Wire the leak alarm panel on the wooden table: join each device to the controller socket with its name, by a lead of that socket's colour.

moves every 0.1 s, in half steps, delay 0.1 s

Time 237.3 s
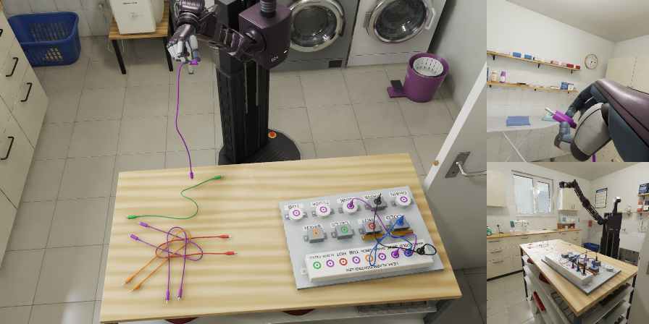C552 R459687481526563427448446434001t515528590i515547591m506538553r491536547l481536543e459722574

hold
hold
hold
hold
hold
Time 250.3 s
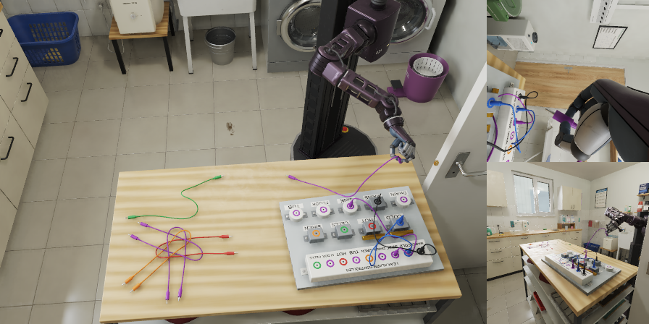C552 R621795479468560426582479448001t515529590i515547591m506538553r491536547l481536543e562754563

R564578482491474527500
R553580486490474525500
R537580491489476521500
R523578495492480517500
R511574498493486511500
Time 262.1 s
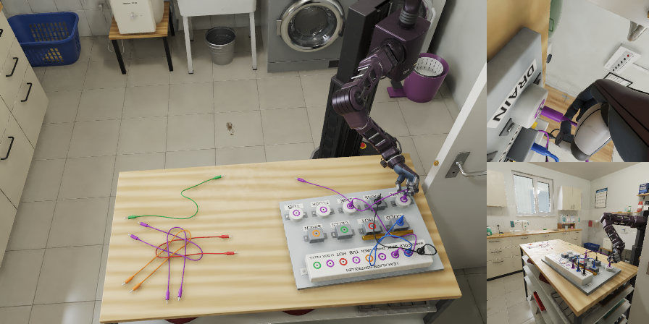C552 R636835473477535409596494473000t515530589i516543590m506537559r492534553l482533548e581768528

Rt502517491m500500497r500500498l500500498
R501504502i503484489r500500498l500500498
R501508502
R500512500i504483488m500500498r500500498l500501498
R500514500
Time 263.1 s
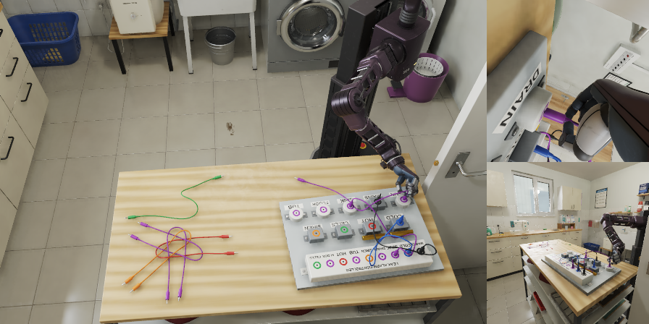C552 R636837473477534409596493473000t512531589i516543592m506538553r492534548l482535543e581771528

R498514501r500501499
R498518501
hold
hold
hold
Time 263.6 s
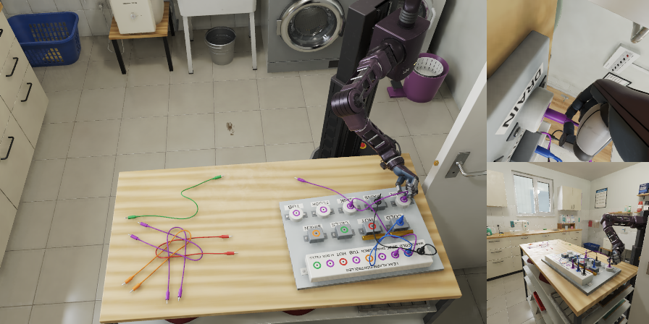C552 R636837473477534409596493473000t511531588i516543592m506538552r492535547l482535543e581772528

R498518501
R498522501
hold
hold
hold
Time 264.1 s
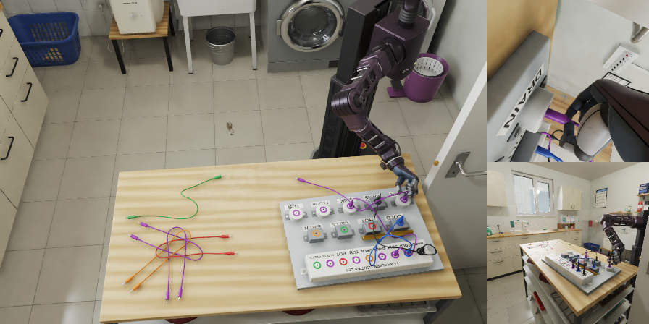C552 R636838473477534409596492473000t511531588i516543592m506538552r492535547l482535543e581772528

R498508501t506514493i504485488m500500501r499501500e498492501
R498496501t505505498i502495495m500499504r500499501l500500501
R498494501t504494502i499508499m499498507r500499505l501498505
Rt503491502i499513500m499500505l501498506
R502498508t501490502i496514500m500500505
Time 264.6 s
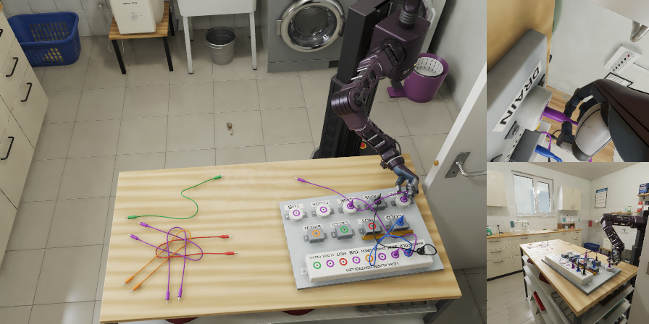C552 R635837473477535409596494473000t514529589i517547591m505536557r492534550l482533546e580770529

R505494516t500494501i497508500m500500504r500500502l500500503
R509490530t500498500i499502500r500500502
R512486539
R513480544r500500502
R513470544e507474500
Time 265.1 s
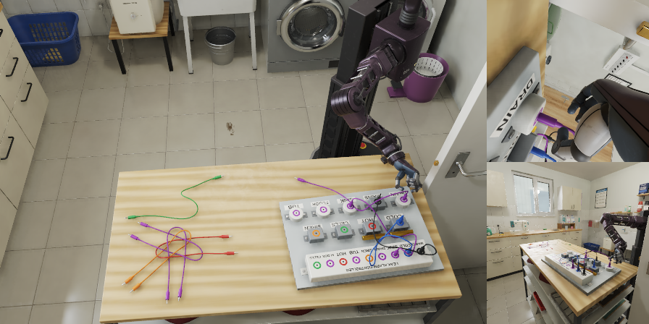C552 R637835479477535409596494473012t515522590i514557592m505536562r492534554l482533550e580770529

R511456538e514452501
R511440529e518434506
R506426517e518416515
R504418510e517404525
R500416504e516404534
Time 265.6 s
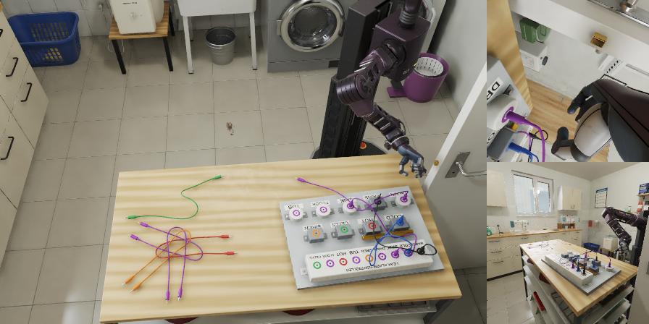C552 R639821486477535409596494473012t515522590i515557592m505536562r492534555l482533550e583757530

R499422503
R501438502
R501458502
R501480502
hold
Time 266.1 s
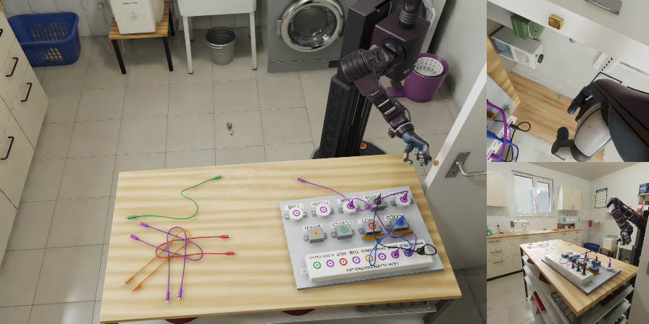C552 R639806486477535409596494473012t515522590i515557592m505536562r492534555l482533550e585739538

hold
hold
B496502500
B485506500
B473511500
B468512500
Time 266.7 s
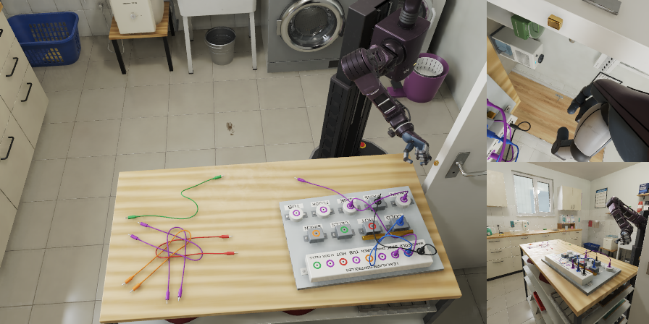C552 R639807487477535409596494473012t515522590i515557592m505536562r492534555l482533550e585738541

B475510500
hold
hold
hold
hold
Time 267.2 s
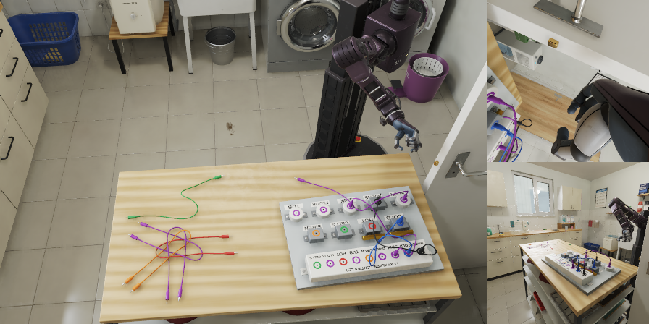C552 R634806499477534409596494473012t515522590i515557592m505536562r492534555l482533550e581738551

hold
hold
hold
hold
hold
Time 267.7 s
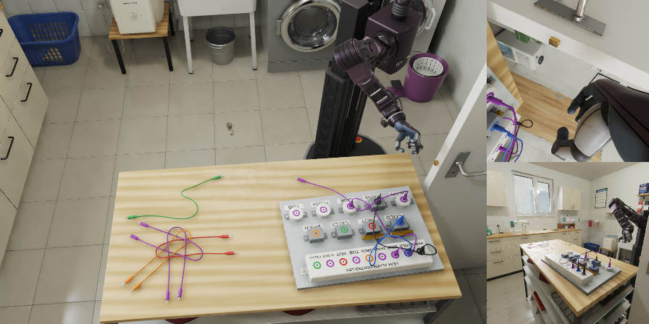C552 R634806498477534409596494473012t515522590i515557592m505536562r492534555l482533550e581738551

hold
hold
R490498504
R478498506500504500500
R456498508501510497500
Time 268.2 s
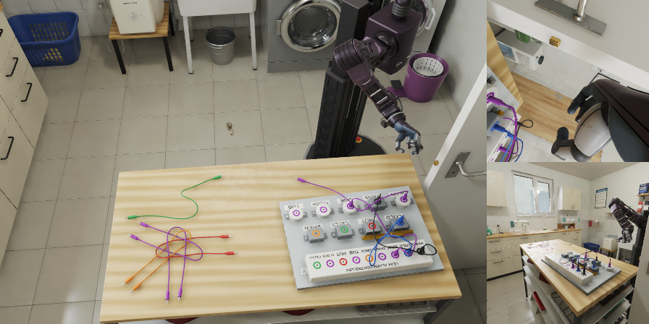C552 R634806498477535409596494473012t515522590i515557592m505536562r492534555l482533550e580738551

R441498511502516496500
R425500508504524495500e483482529
R419500505505532492500e487480529
R415502503506536491500e489482528
R413502504506540491500e489484528
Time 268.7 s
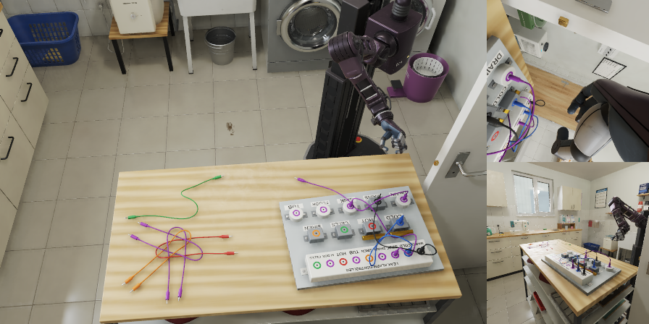C552 R618806500464538415590491458012t515522590i515557592m505536562r492534555l482533550e576734558

R413500507506540491500e491484527
R413500507506540491500e492484526
R413500507506540491500e494484525
R412500505505540492500e495486522
R413500504505540492500e496488521
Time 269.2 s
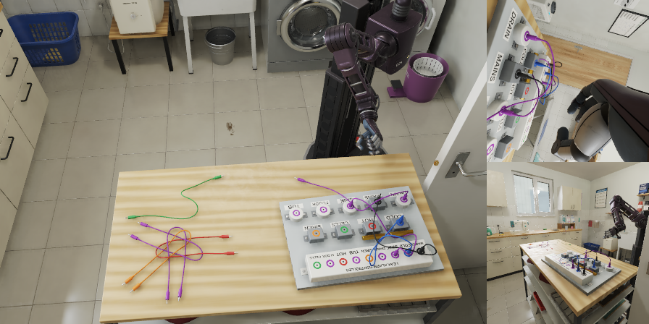C552 R595807502442546433571487431012t515522590i515557592m505536562r492534555l482533550e574730565

R412502502506540491500e498488520
R412502502505540490500e499490517
R412500502505540490500e499490514
R411500503506540491500e502490511
R412500502506538491500e503492505
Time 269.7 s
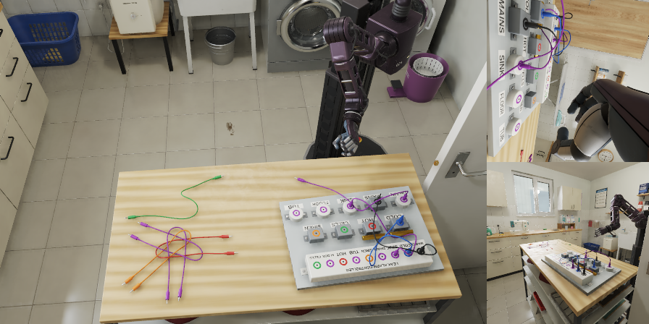C552 R572807503428554457542486410012t515522590i515557592m505536562r492534555l482533550e573727570

R415502503506538491500
R417506502506540491500
R428518502506540491500
R443532500506540491500
R463552497505538492500
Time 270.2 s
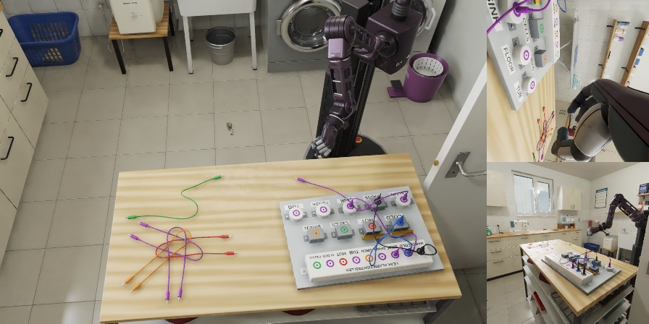C552 R550810505423562486509490401012t515522590i515557592m505536562r492534555l482533550e574727569

R479568496505538492500
R492582495506540491500e496566437
R498586497506540491500e496574439
R501588497506536491500
R501586497505532492500
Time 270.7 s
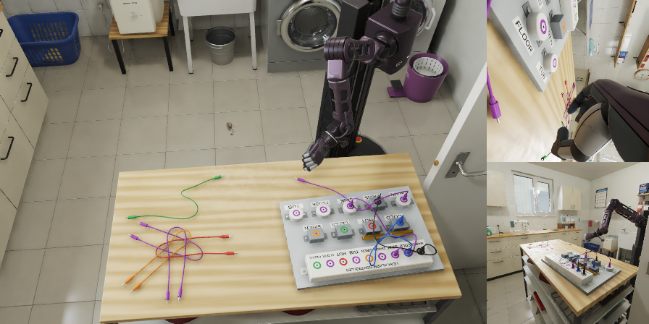C552 R545827504428568515475495403012t515522590i515557592m505536562r492534555l482533550e573740556

R502574499503526493500
R502562499501520494500
R500540500501512497500
R501524502
R501510502
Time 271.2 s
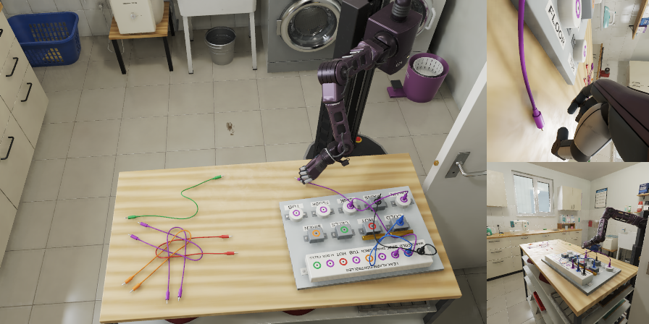C552 R545844504437571532455500411012t515522590i515557592m505536562r492534555l482533550e569757549

R503502501
hold
hold
R499510503t500502499i500498499
R498522504t500506498i501494498m500500499r500500499l500500499
R498534504t500502499i500498499m500501500r500499500l500499500
